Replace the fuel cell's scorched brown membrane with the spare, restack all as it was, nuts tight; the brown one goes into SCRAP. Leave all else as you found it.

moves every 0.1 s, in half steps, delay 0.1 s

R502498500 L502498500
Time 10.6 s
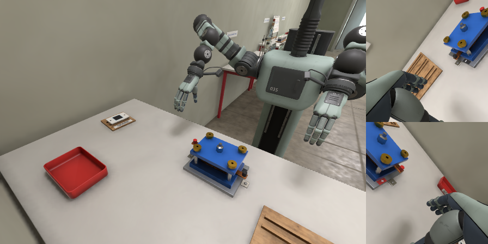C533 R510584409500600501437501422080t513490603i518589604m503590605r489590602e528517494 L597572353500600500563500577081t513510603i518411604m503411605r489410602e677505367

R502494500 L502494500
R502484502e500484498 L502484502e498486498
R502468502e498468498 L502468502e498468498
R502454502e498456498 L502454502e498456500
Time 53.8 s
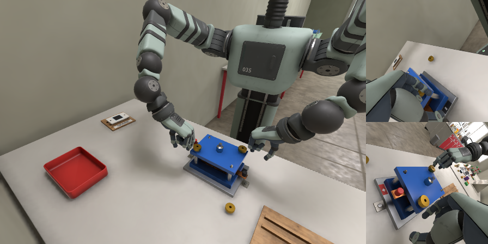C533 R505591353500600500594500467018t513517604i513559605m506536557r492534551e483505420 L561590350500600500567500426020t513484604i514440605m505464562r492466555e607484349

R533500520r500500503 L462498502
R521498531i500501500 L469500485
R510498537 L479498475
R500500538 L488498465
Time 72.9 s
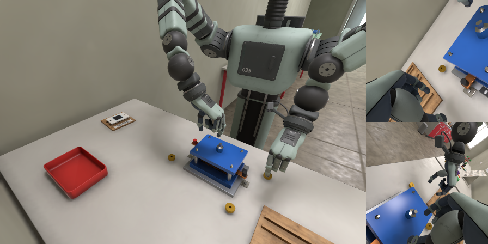C533 R527577357500600500587500450028t513511605i512567605m505537562r492534556e493487424 L564589333501600499564500577028t513489604i512433605m505464562r492466555e624488343

R538526492500516500500 Le490498502
R518540497500512498500 L500500500
R506536500500506498500e491526486
R500520502e490518492
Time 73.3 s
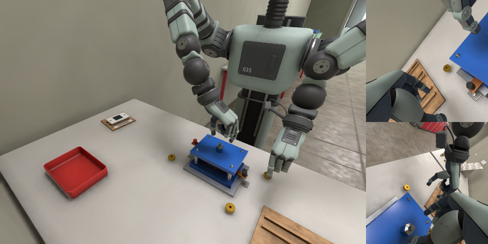C533 R534582355500600501581500442028t513511605i512567605m505537562r492534556e496488420 L564588332500600500560500580028t513489604i512433605m505464562r492466555e620486344

R500506504
R500498502498500502500
hold
hold
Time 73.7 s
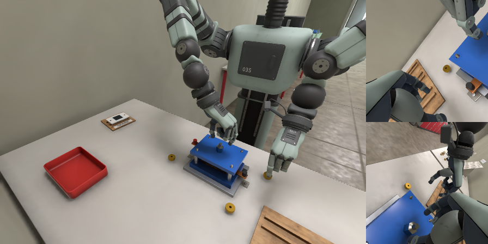C533 R534584355500600500581500441028t513511605i512567605m505537562r492534556e495490419 L564588332500600500560500580028t513489604i512433605m505464562r492466555e621486345

hold
Lt500502501i501496501m500500504r500500501
Lt500509501i502489501m499496519r500501512
Lt500516500i504483500m498476537r499494532
Lt500518498i504483498m498456536r498463545
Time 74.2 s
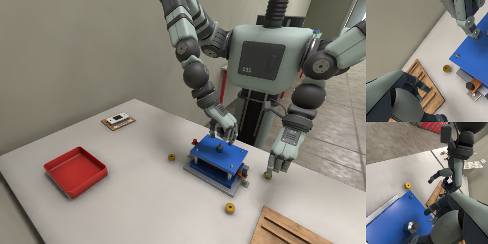C533 R534584355500600500581500441028t513511605i512567605m505537562r492534556e495489419 L564588332500600500560500580034t513492605i513428606m505464569r492467558e621486345

Lt500513498m499456522r498448534
Lm500468507r499455514
Li501498499m500484500r500475500
Lr500488498
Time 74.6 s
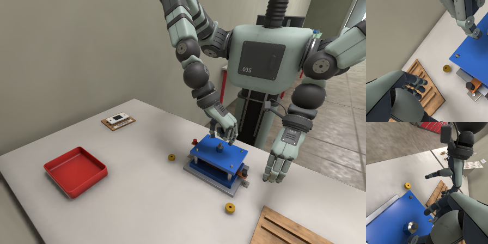C533 R534583355500600500581500441028t513511605i512567605m505537562r492534556e495489419 L564588332500600500560500580081t513510603i517413605m503417606r489422604e621486345

hold
Lm500499500
hold
hold
R500508502500502500500t500503500i500497500
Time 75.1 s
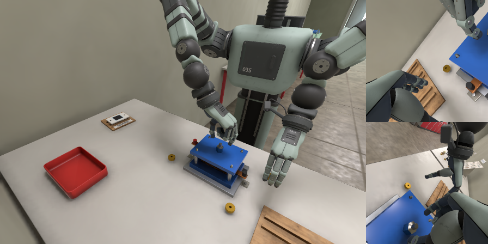C533 R534583355500600500581500441028t513511605i512567605m505537562r492534556e495489419 L564588332500600500560500580081t513510603i517415605m503410605r489410602e621486345

R500518502t500505500i500495500
R500528502500502500500t500505500i500495500
R500532502t500502500i500498500
R500528502t500507499i501493499m500500499r500500499
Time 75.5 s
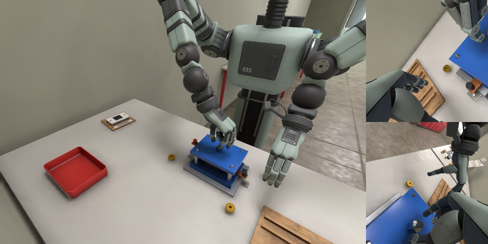C533 R534588355500600500580500440022t513515605i512563605m505537562r492534556e494491417 L564588332500600500560500580081t513510603i517415605m503410605r489410602e621486345

R500518504t500502500i500499500m499500500r500499500
R500508502t500504499i500495499m500500499r500500499
R502502502t500498500i500502500m500500501r500500501
Ri500502500
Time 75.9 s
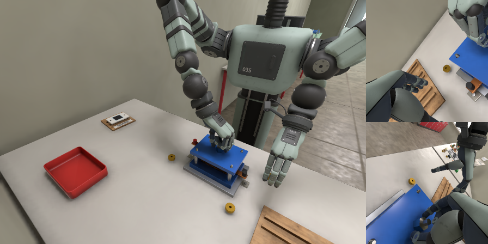C533 R534592355500600500580500440016t513519604i513559605m505536562r492534555e494494415 L564588332500600500560500580081t513510603i517415605m503410605r489410602e621486345

hold
Rt500501500i500499500 Lt500494501i500499500m500502500r500502500
Rt500505500i500496500 Li500503500m500505500r500505500
Rr500500499 Lt500495501m500505500r500505500
Ri500496500 Li500501500m500501500r500504500
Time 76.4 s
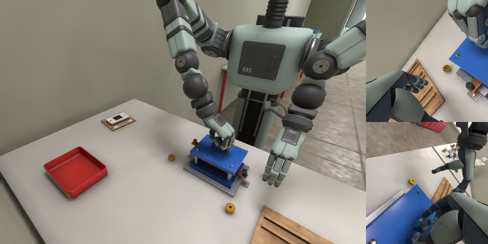C533 R534592355500600500580500440017t513519604i513560605m505536563r492534556e494494415 L564588332500600500560500580080t513506604i517415606m503412605r489412602e621486345

Rt500503500i500496500 Lt500493501i500501500m500502500
Rt500503500 Lt500499500i501500500m500503500
Rt500503500i500496500 Lt500501500i500501500r500501500
Rt500503500i500496500
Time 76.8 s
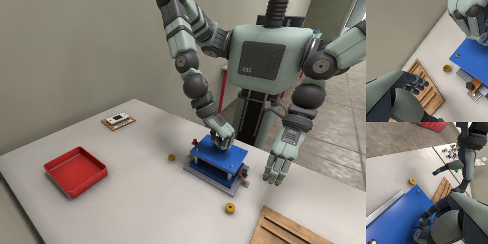C533 R534592355500600500580500440010t513523604i513555605m505536563r492534555e494494415 L564588332500600500560500580072t513501605i518418606m503416605r490416602e621486345

Rt500503500i500496500
Rt500502499i500497499
Rt500509498i501490497m500500498r500500499
Rt501516495i502484494m500500497r500500497
R500496502t502519494i503482493
R500486502t502519493i503481493m500500497
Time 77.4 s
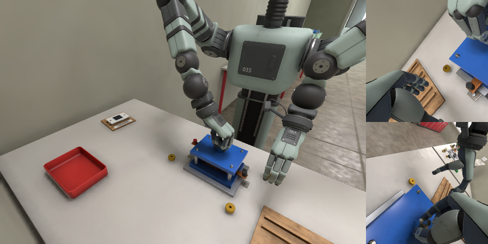C533 R534592355500600500580500440006t513526604i513552605m505537561r492534553e494494415 L564588332500600500560500580074t513504605i517418606m503417605r490417602e621486345

R500474502r500500498
R502460502m500500497r500500498
R500448502r500500498 L502496504
R492444498 L502484504
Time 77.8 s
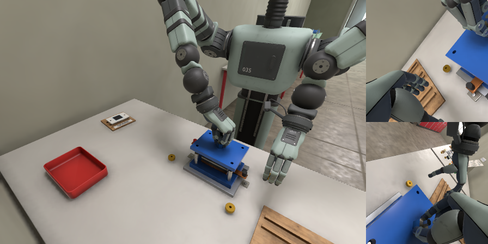C533 R534586355500600500580500440005t513526604i513552605m505537557r492534551e495491417 L564588332500600500560500580074t513504605i517418606m503417605r490417602e621486345

R479450487m500500497r500500498 L498468504
R457474472 L488456509
R438500457 L473454521500500498500
R424518448i504481492m500501498r500501499 L450478536
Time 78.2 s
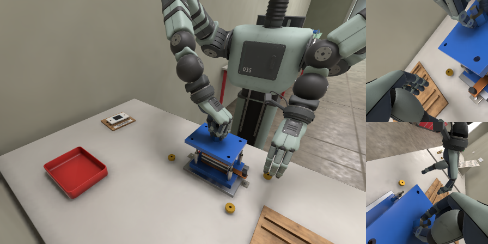C533 R527578350500600500580500440005t513527604i513552605m505537555r492534549e495488420 L562581333500600500560500580074t513504605i517418606m503417605r490417602e622482348

R418526444 L428504549
R416528444 L417522560
R418530444r500501499 L413528564e388524533
R430540451498500500500 L417528564e396530535
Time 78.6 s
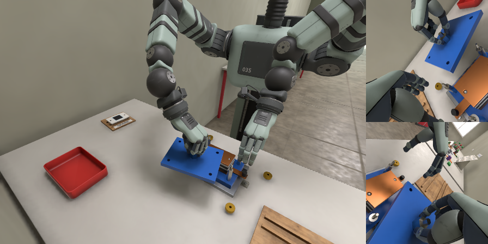C533 R509585338500600501580500440005t511527604i518552605m505538553r492535548e492498414 L547583344501600500560499580074t513504605i517418606m503417605r490417602e605479355

R446554461 L425526559e412530536
R469570477t506518494r500501499 L446518544e437526529
R488582491 L467512528
R502570498 L485504513
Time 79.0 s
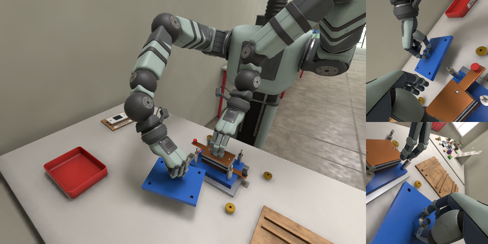C533 R499598331501600501580500440005t511527604i518552605m505538553r492536547e491515406 L532588355501600500560499580074t513504605i517418606m503417605r490417602e586485363

R506548500
R504530500t506519493
R502520502
R502508502
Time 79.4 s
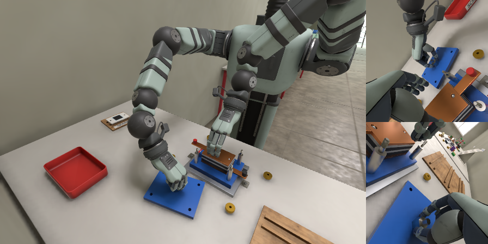C533 R499609331500600500580500440006t512526604i518552605m505538553r492536547e492524404 L531589356501600500560499580074t513504605i517418606m503417605r490417602e584486364

hold
R504496502500498500500t506519493i499481492
hold
hold
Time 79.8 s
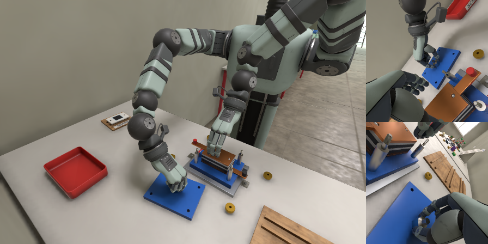C533 R499610331500600500580500441006t514526604i519552605m505538553r492536547e492525404 L531589356501600500560499580074t513504605i517418606m503417605r490417602e584486364

hold
R502498502
R502500502t502510497i497488495 L502504502498502500500t500497500i500502500m500504500r500503500
Rt499500500i499500500 L502512502498504500500t500498500i500501500m500501500r500504500
Rt500499500i501500500 L500526502500504500500t500492501i500504500m500503500
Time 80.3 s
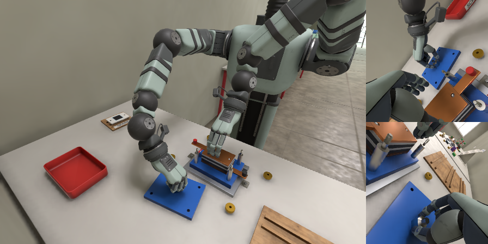C533 R499610331500600500580500441007t515525604i518552605m505538553r492536547e492525404 L531589356501600500560500580071t513503605i517419606m503419605r490418602e584486364

Ri501501500 L500542502500506502500t500499500i500501500
R502492500t501500500i501501500 L500550502t500497500
R502480502t500499500i500501500 L500546500t500490500i500505500m500504500
R502466502t500494500i500505500m500499502r500499502 L502534500t500501499i500501499m500501500
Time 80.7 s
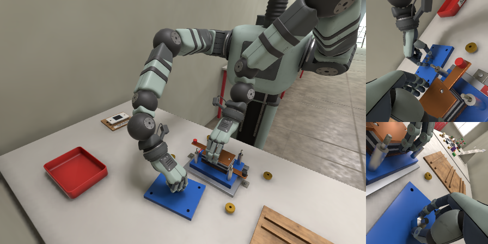C533 R499609331500600500580500441009t515524605i520554606m505538553r492536547e492525404 L531598356500600500563500578065t513499605i517421606m503421605r490421602e580492362

R502458504t499490500i497509500m500499505r500498505 L504522502t500496500i500503500m500503500r500504500
R502456502t499489500i497512500r500498505 L502512502t500506499i500497500m500498500r500501500
R502462502t498489500i496513500m500500505r500499505 L502506502t500504500r500499500
R502474502i496508500m500500505r500499504 Lm500498500r500498500
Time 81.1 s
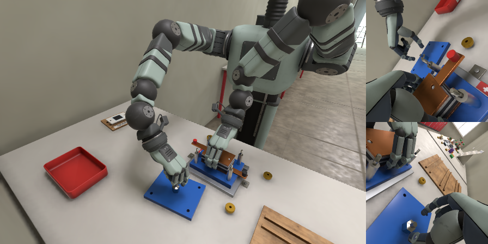C533 R499601331500600500580500441024t514514605i517564606m505537557r492534551e491519405 L531603356500600500563500578063t513497605i517422606m503423605r490423602e577496362

Lt500501500
Ri498501500r500500502
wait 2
Rt500499500i500501500m500500501
Rt500496500i501506500m499501510
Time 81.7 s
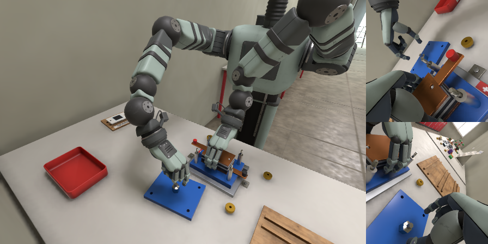C533 R499599331500600500580500441033t513508605i513571606m505537562r492534555e491517406 L531603356500600500563500578066t513500605i517421606m503421605r490421602e577496362

Rt500489500i504512500m499510528
Rt500484499i505515499m499535539
Rt500486498i505512498m501547531
Rm501542514
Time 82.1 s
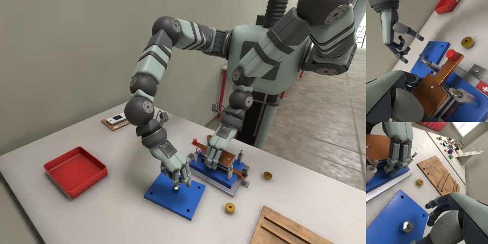C533 R499599331500600500580500441063t512495605i517585605m504556598r492534555e491517406 L531603356500600500563500578066t513500605i517421606m503421605r490421602e577496362

Ri502503499m501524502
hold
Rt500499500
Rm500501500
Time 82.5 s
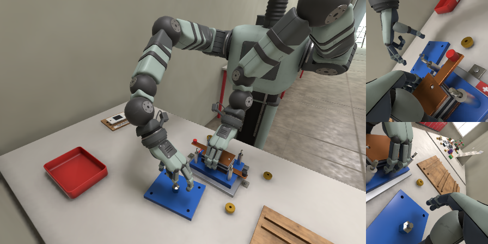C533 R499599331500600500580500441080t512489603i520589604m505589605r492534555e491517406 L531603356500600500563500578066t513500605i517421606m503421605r490421602e577496362

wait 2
Lt500499500i500501500m500502500r500502500
Lt500496500i500504500m500505500r500505500
Lt500496500m500505500
Lt500496500i500504500m500505500r500505500
Lt500496500i500504500m500505500r500505500
Lt500496500i500504500m500505500r500505500
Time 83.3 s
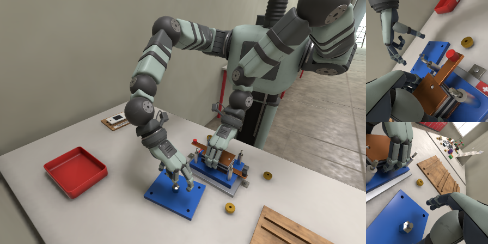C533 R499599331500600500580500441080t512489603i520589604m505590605r492534555e491517406 L531603356500600500563500578058t513496605i517425606m503427605r490426602e577496362

Lt500496500i500504500m500502500r500505500
Lt500501500i500504500m500499500r499500500
Lt500494500i500502500m500502500r500501500
Lt501485499i500506500m500505500r500502500
Lt501476497i500511499m500507499r501503500
Lt501476497i500512499m500507499r500504500
L502498500t501476496i500514498m500509498
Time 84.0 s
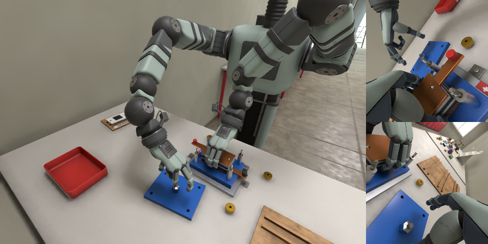C533 R499599331500600500580500441080t512489603i520589604m505590605r492534555e491517406 L531603356500600500563500578051t513493605i517429605m503429605r490429602e577496362

L502492500
L502488500
L502484502i500513499
R504496502 L502482502
L502482500
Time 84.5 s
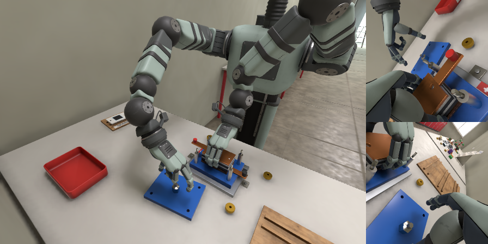C533 R499599331500600500580500441080t512489603i520589604m505590605r492534555e491517406 L531602356500600500563500578051t513493605i518430605m503430605r489430602e578495362

L502480500
L502482502
L502484502
L502484500
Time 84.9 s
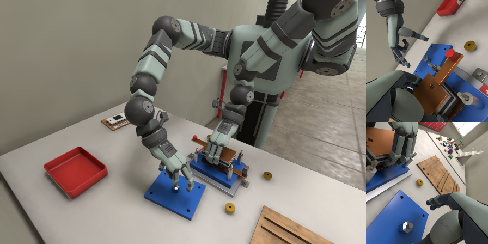C533 R499599331500600500580500441080t512489603i520589604m505590605r492534555e491517406 L531599356500600500563500578051t513493605i518429605m503430605r489430602e579493362

L502484500
L502484502
L502484502
L502484502
